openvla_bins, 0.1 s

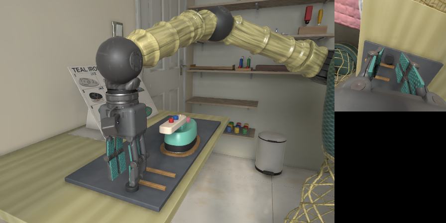R -86 127 457, 1 97 26, -91 -9 41, 42. Camera 306, 0 -97 -25

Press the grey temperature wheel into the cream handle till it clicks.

128 131 128 128 128 128 95
